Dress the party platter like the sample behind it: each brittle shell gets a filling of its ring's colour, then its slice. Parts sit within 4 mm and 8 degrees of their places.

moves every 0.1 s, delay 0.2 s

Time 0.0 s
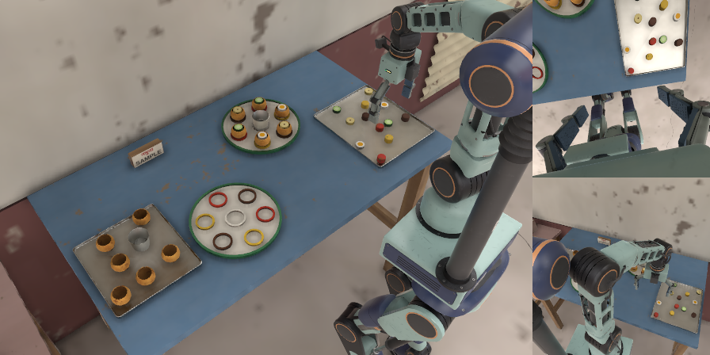C549 R580742528500600500570500571138e607634453

hold
B500501500
B501504499
B501508499
B502511498
B502515497
B503519497
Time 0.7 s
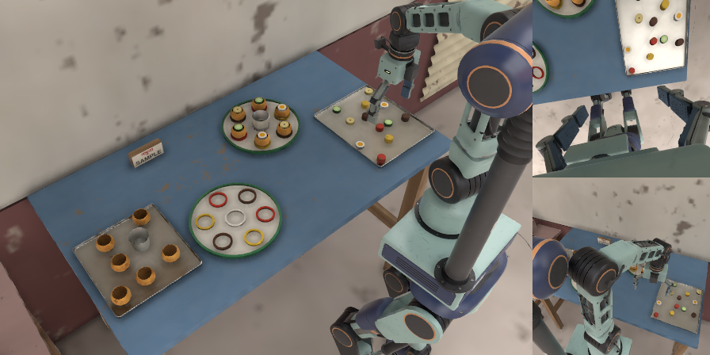C549 R578742527500600500570500571138e606634452

B503522497
B503524496
B504527495
B505530495
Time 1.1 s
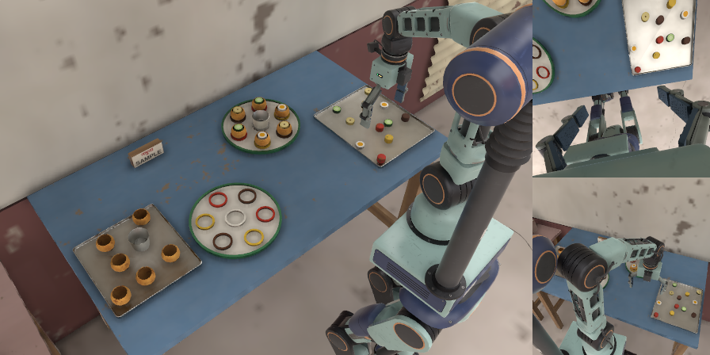C549 R573742523500600500571500570138e599634448

B505533494
B505534494
B505536494
B505536494
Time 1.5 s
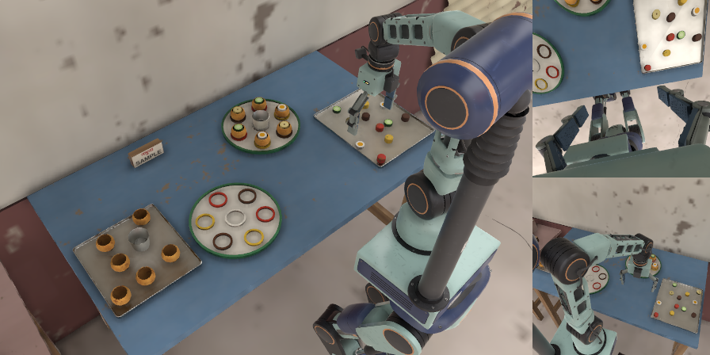C549 R563742516500600500572500569138e589634440

B506537494
B506538493
B506538493
B506538494
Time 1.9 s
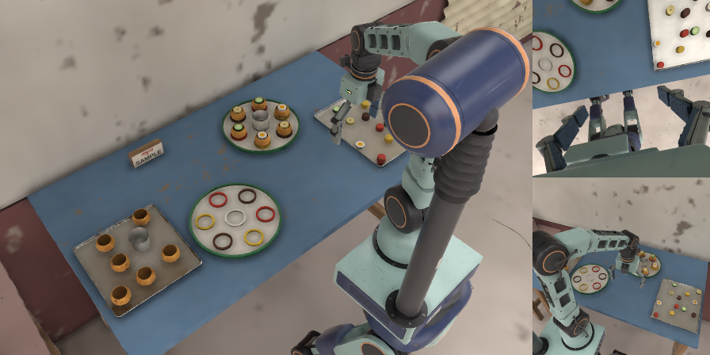C549 R552742507500600500573500568138e576634431

B505537494
B505536494
B505535494
B505533494
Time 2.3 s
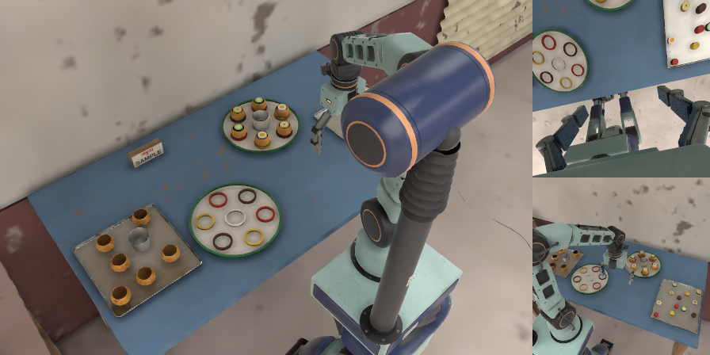C549 R539742498500600500575500566138e562634422

B505532494
B505529495
B504526496
B503522496
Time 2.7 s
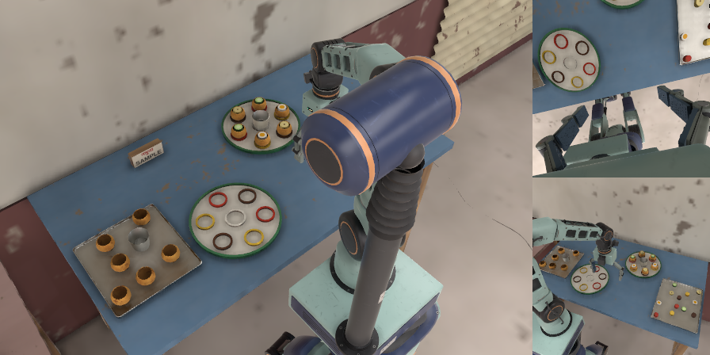C549 R528742491500600500576500565138e549634414

B503520497
B502517497
B502513498
B501509498
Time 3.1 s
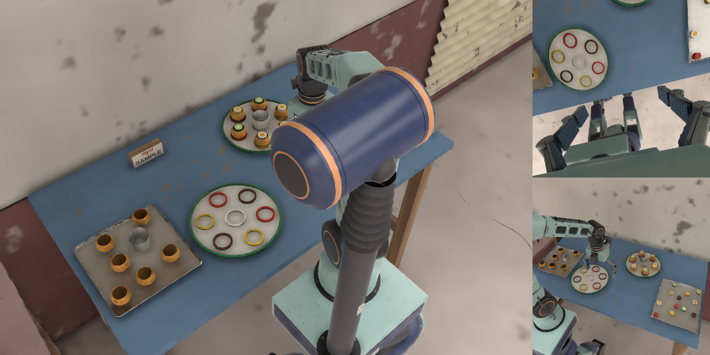C549 R520742485500600500577500564138e541634408

B501505499
hold
hold
hold
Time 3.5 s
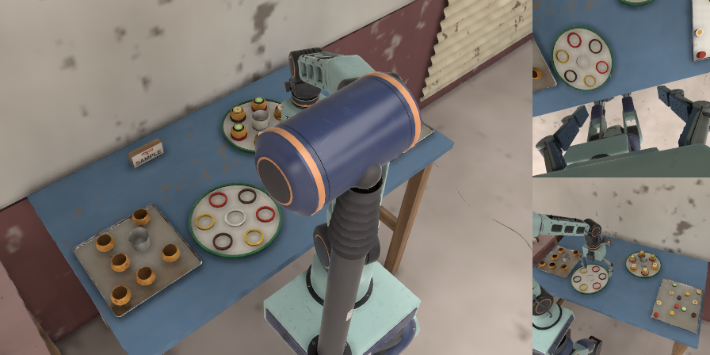C549 R517742483500600500577500564138e537634406

hold
hold
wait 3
Re495500499
hold
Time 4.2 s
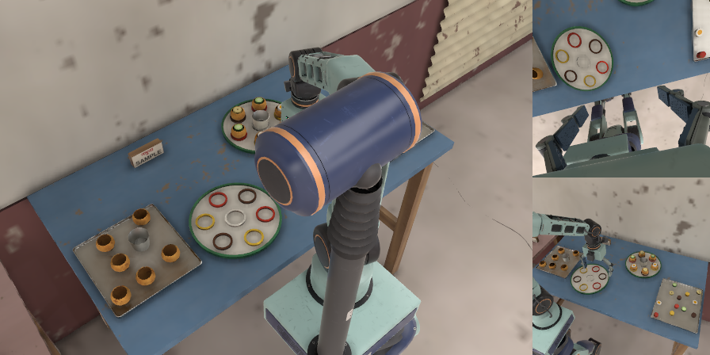C549 R517742483500600500577500564138e537634406

hold
Re496500499
R498501499500500500460
R491502497500500500460
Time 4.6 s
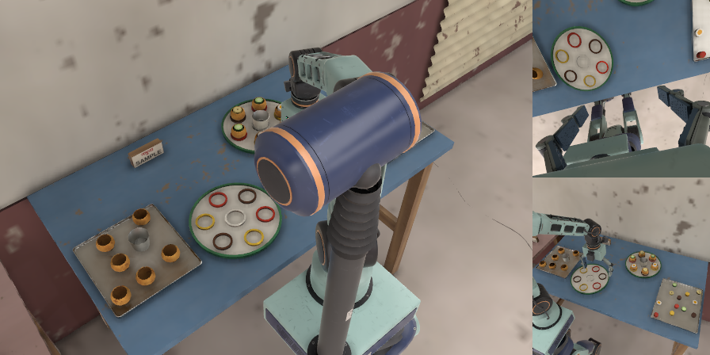C549 R517742483500600500577500564138e536634406

R481504493500499500460
R471508489500499500460
R462510486500500500460
R456513484500500500461
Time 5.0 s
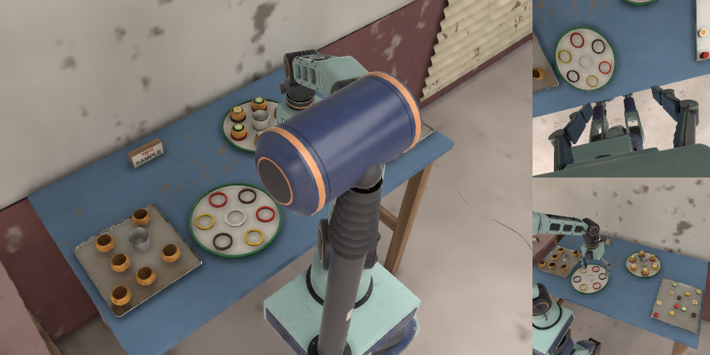C549 R513743482500600500577500564115e534634405

R452514483
R451515483
R451516483
R451518483500499501500
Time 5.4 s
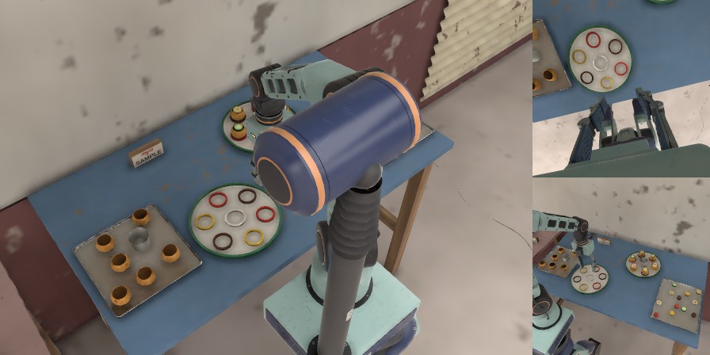C549 R494748475501600500576499565062e533635409

R452519483e490505530
R453519483
R453519484
R452522482499499501500
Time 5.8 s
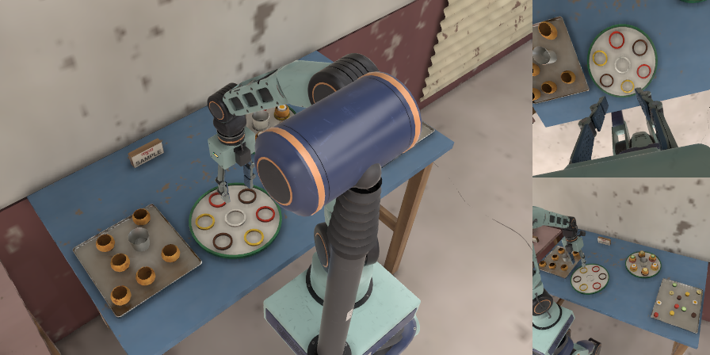C549 R473756467501600500576499565062e528636420

R454524483
R456525485
R457527485
R458530485500499501500
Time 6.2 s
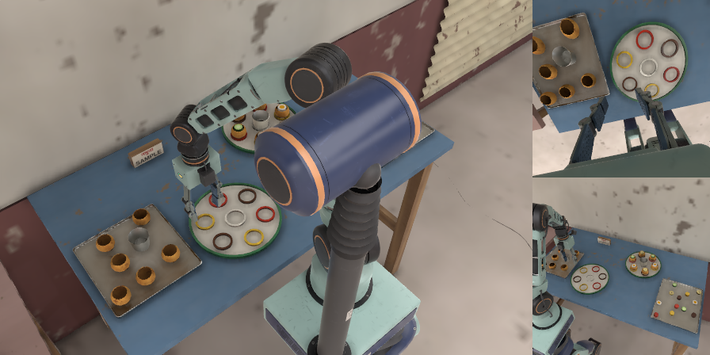C549 R453765459501600499575499566062e517642434

R462532487
R470534489
R479532493
R490524497
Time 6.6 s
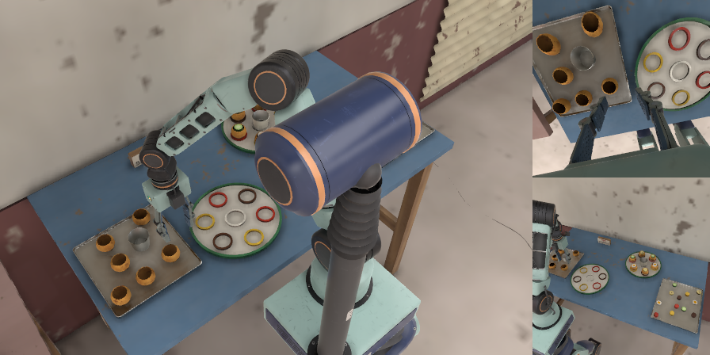C549 R434779452501600499575500566062e500651443

R497516500501499501500
R500508500
R501502500500500501500
hold
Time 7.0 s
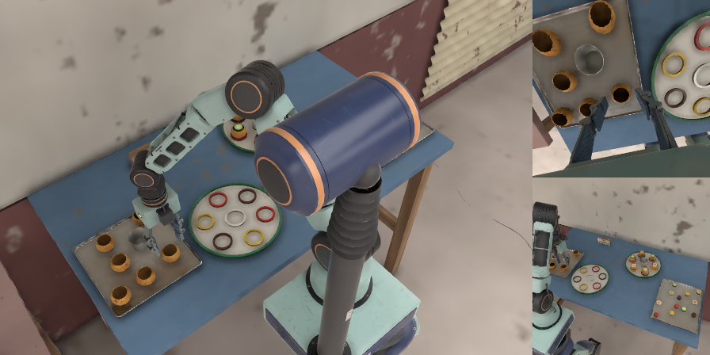C549 R429790450501600500574499567062e491658446

hold
hold
R499509499
R500518499
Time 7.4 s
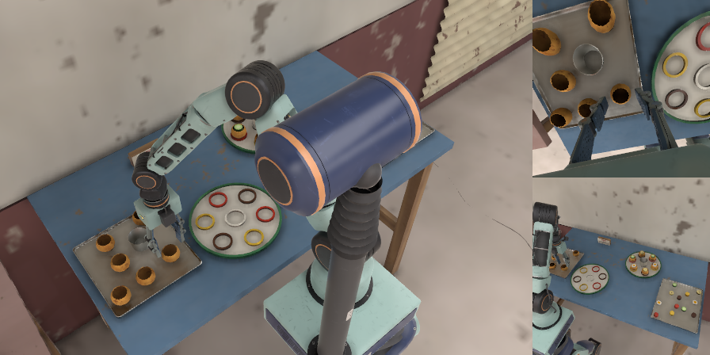C549 R429790450500600500574500567062e491658446

R500520499
R500515499
R500509499
R500506500
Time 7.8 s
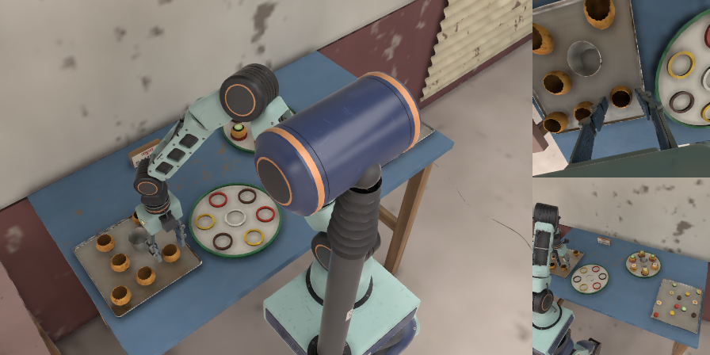C549 R429796450500600500574500567062e488661447

hold
hold
R500500499500500500485
hold
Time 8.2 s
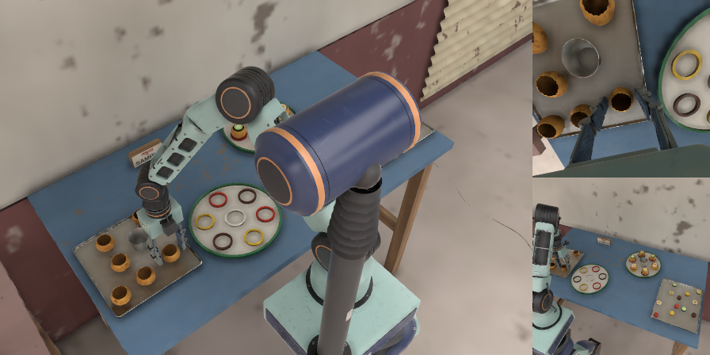C549 R429799450500600500575500567062e486663447

R500500500
hold
R500498500
R500492500
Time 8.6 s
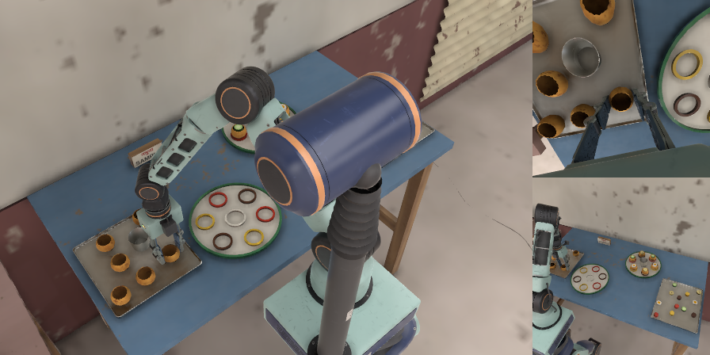C549 R429799449500600500575500567048e486663447

R501484500
R505475503
R511470506
R523473513e530482500
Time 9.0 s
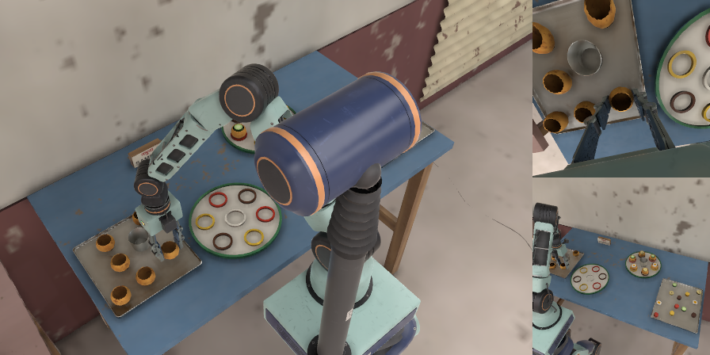C549 R429794449500600500574500567048e488660446

R535481519
R541491523
R543497523
R543500523
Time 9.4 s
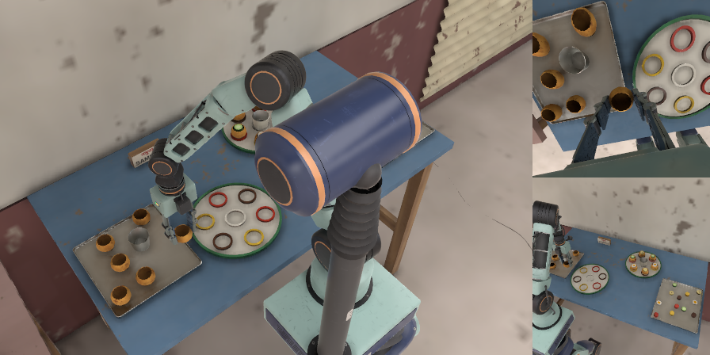C549 R441784456500600500574500567048e501652445

R543500523
R543500524
R543500524
R544500524
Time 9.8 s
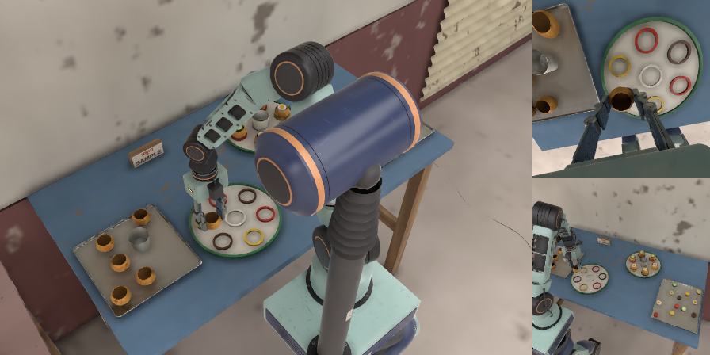C549 R460784467500600500574501567048e513648445

R543500524e524497503
R543503523
R542506523
R534513519
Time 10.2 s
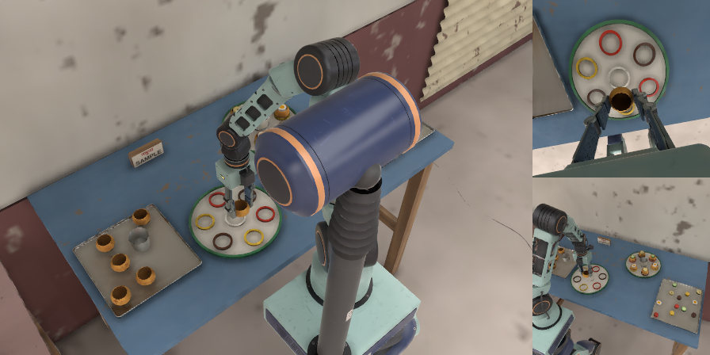C549 R479784477499600499574501567048e524646446

R527519515
R516519508
R506515503
R500508501
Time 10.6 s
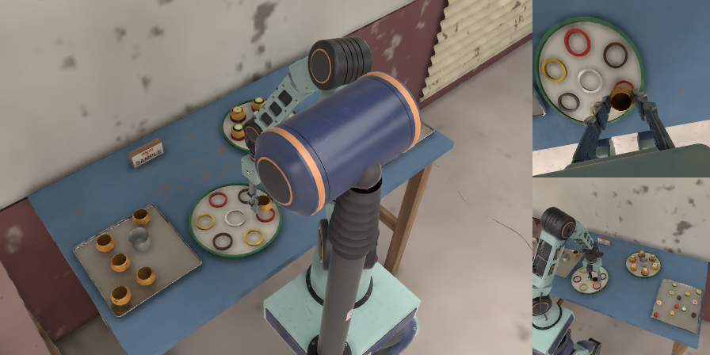C549 R492790485500600499575501567048e530647451

R499502500
hold
hold
hold
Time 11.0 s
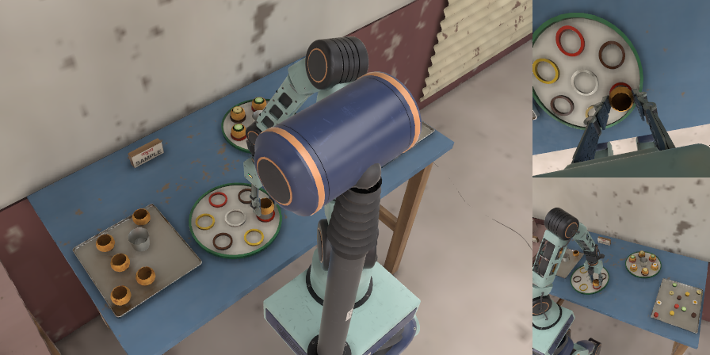C549 R493793486500600500574500567048e529649454

R500505500
R500510500
R499511500
R499508500
R500505500
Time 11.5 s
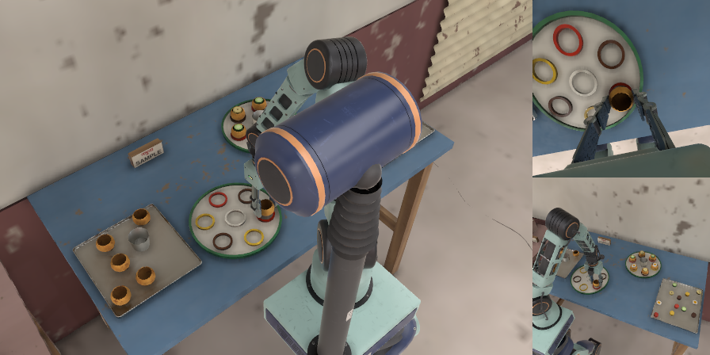C549 R493795486500600500575500567048e528650455

hold
hold
R500500500500500500514
hold
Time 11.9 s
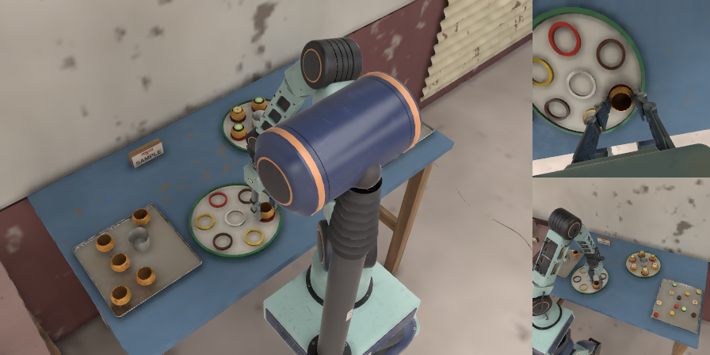C549 R493798486500600500575500567048e527652457

hold
hold
R500499499
R500492499
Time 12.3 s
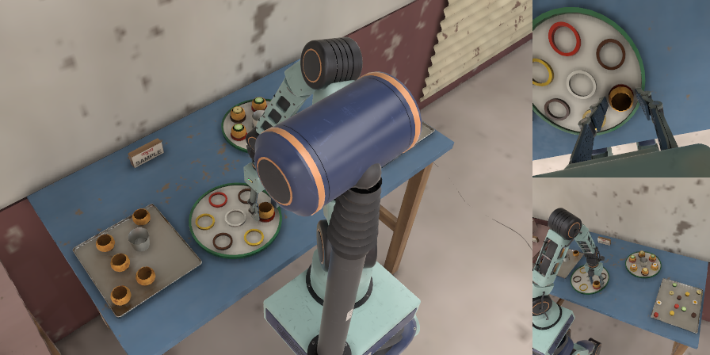C549 R493798486500600500575500567062e527652457

R498484500
R488477500
R474475499
R460482498
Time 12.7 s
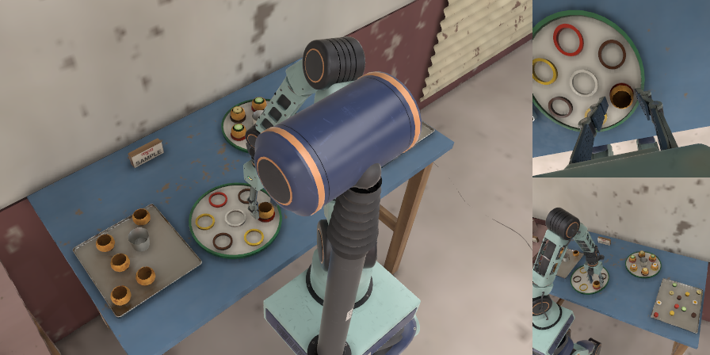C549 R493794485500600500575500567062e528650454

R450491498500501500500e480506506
R445498498500502500500
R445500498500502500500
R445500497500502500500
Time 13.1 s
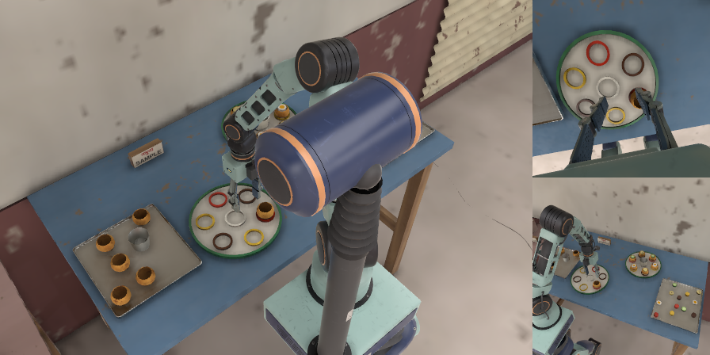C549 R477786485500600500575500566062e523649452

R446500498500502501500
R445500498
R446500498500501501500
R446500498500502501500
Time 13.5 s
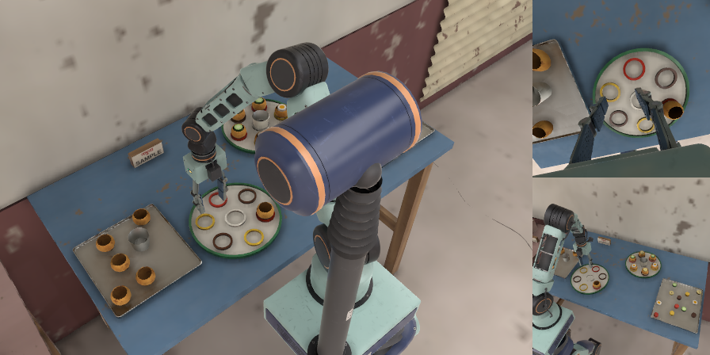C549 R452786483501600499577500564062e509655456

R446500498501502501500
R446500497501502501500e469525503
R447501497
R451502498500502501500
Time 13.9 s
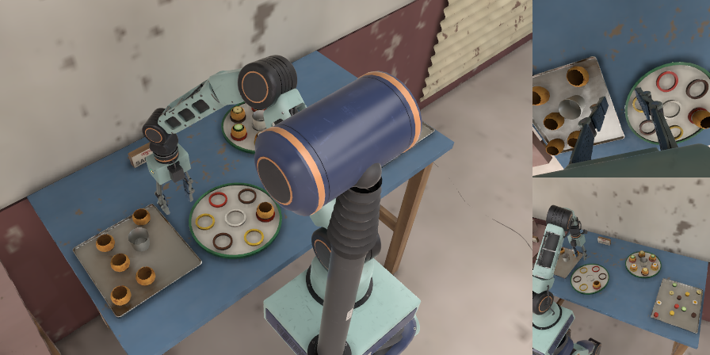C549 R428786482501600499579500562062e495664458

R459504499
R472507499500501501500
R485509500501501501500
R495506500
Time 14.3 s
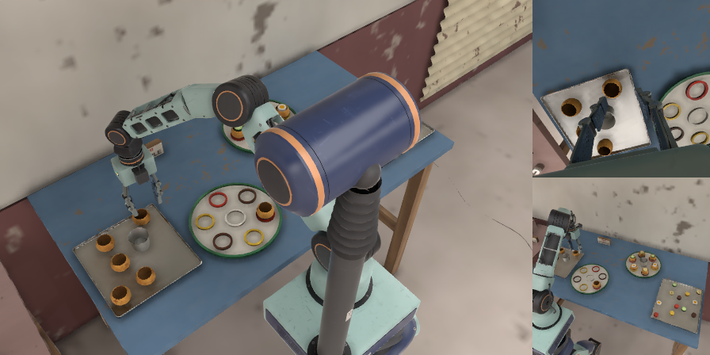C549 R407787481501600499580500560062e482676458

hold
hold
hold
R500511500
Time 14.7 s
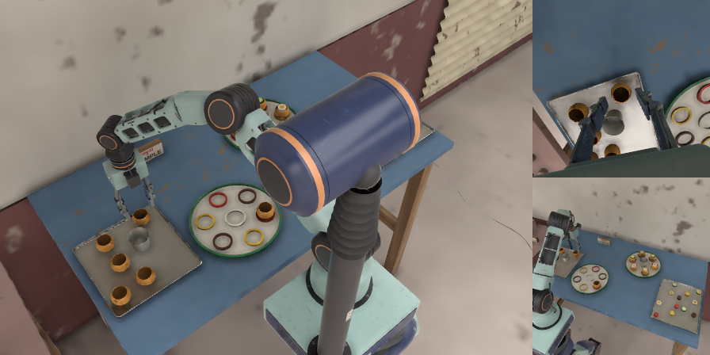C549 R404790480500600500581500559062e479680457

R500521500
R500522500
R499516500
R500510500
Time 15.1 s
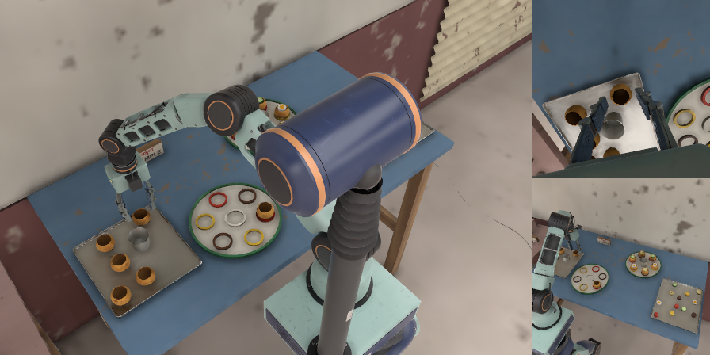C549 R404794480500600500581500559062e478682458

R500506500
hold
hold
R500500500499501500485
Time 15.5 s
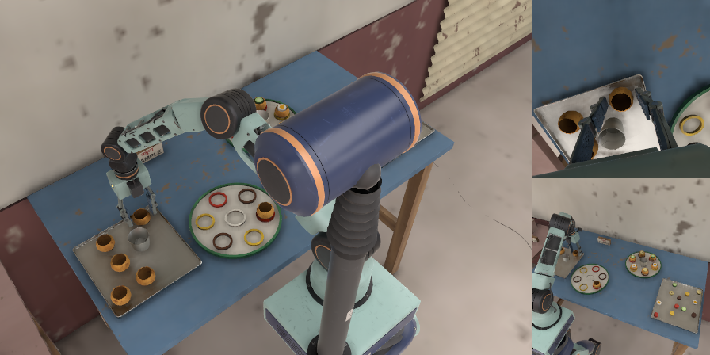C549 R403799480500600500581500559062e476684459

hold
R500500500500500500500
hold
R500499500
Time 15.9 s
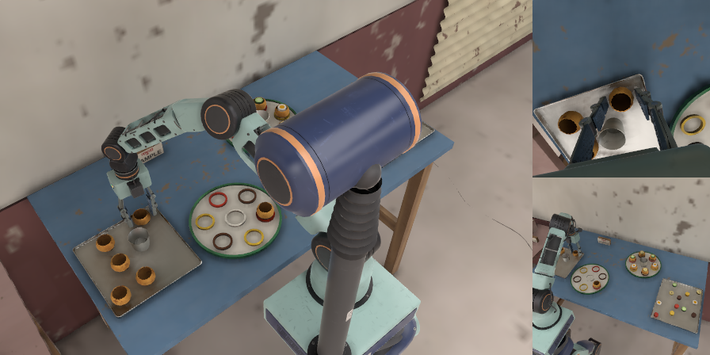C549 R404799480500600499581501558056e476685459

R500492501
R501482500
R506471499
R514466497
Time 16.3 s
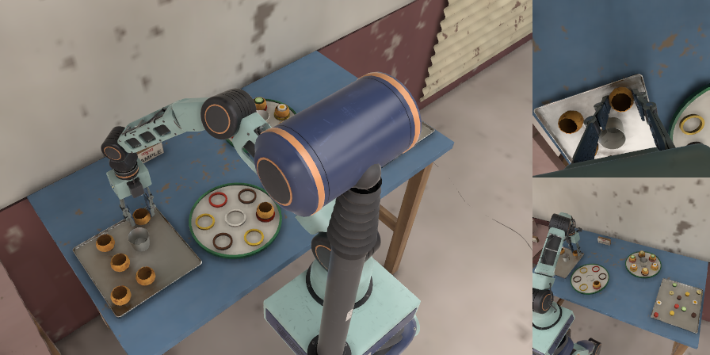C549 R403798480500600500581500559048e477684459

R529472493
R544483490
R552492490e535467497
R553498490
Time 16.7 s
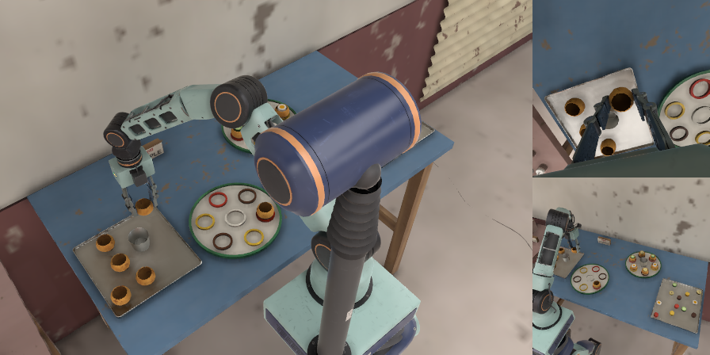C549 R410786479499600500581501559048e484672456

R554501490
R554500489
R554500489
R554500489
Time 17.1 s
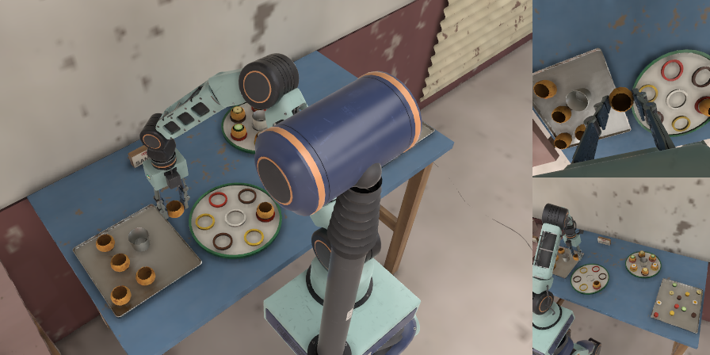C549 R433784475499600500581501559048e499658453

R554500489
R554500489
R554502489
R551505489
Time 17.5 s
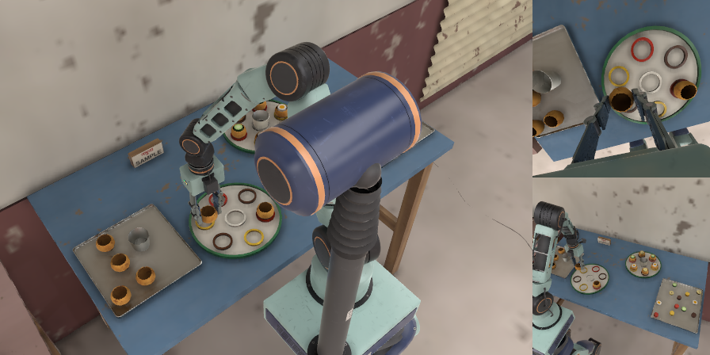C549 R457784470499600500581501559048e512648447

R544512491
R534518493
R520520496
R508517499
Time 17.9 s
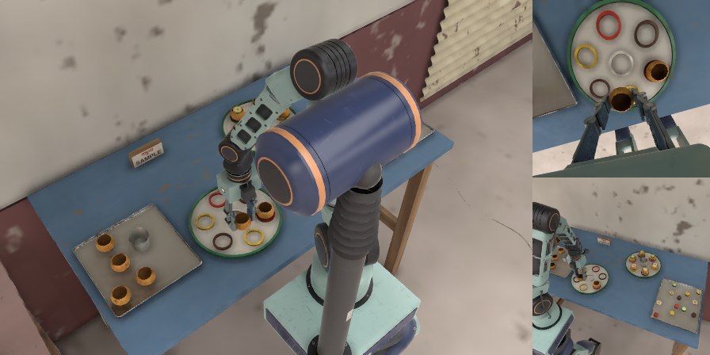C549 R479786466499600500581501559048e522643441

R502509500
hold
R500500500
hold
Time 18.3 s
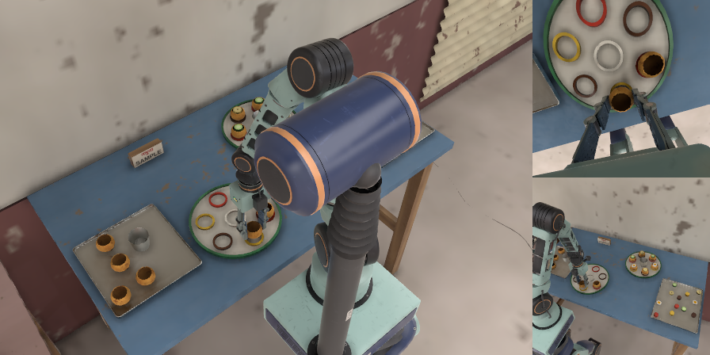C549 R485793465500600499581501559048e520645444

hold
R500504500
R500509500
R500510500
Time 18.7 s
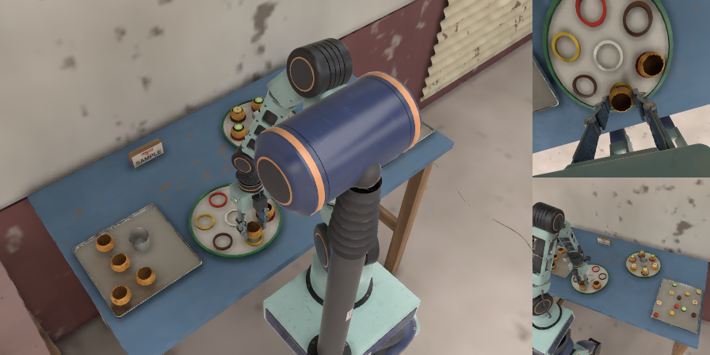C549 R485793465500600500581500559048e520645444

R501508501
R500505501
R500503500
Re500501502
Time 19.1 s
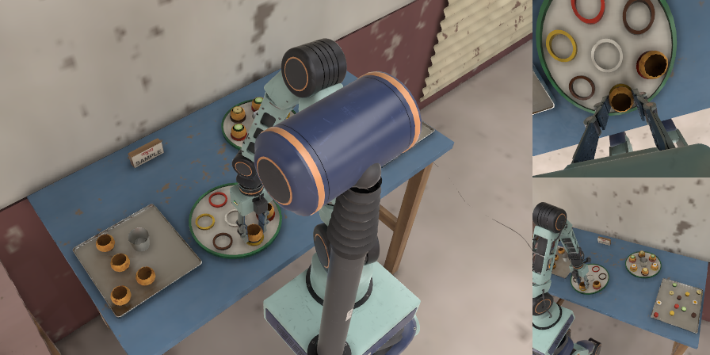C549 R485797465500600499581500559048e518647447

R500500500500500499514
R500500500
hold
hold
